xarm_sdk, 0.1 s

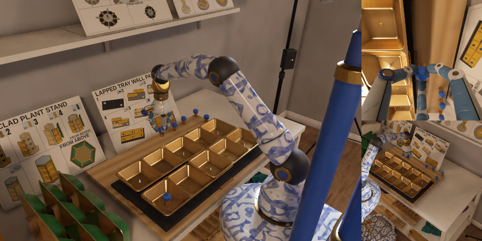R 621 -4 140, 1 0 -100, 86 -50 1, 24, tips 0 -18 146, 18 10 146, -18 11 146. Base. Camera -183 722 810, 60 -63 -50, -72 -69 1
arm.set_servo_cartesian([621.3, -4.1, 140.0, 179.4, -0.5, 59.9])
arm.set_gripper_position(144)
arm.move_thumb(0.0, -18.3, 146.0)
arm.move_index(17.8, 10.2, 146.0)
arm.move_middle(-18.3, 10.9, 146.1)
base.move(0.0, 0.0, 0.0)

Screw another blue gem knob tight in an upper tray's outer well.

arm.set_servo_cartesian([611.2, 16.7, 141.2, 179.9, -0.6, 85.5])
arm.set_gripper_position(55)
arm.move_thumb(0.0, -5.9, 140.2)
arm.move_index(0.5, 0.5, 136.8)
arm.move_middle(-1.7, 1.2, 137.5)
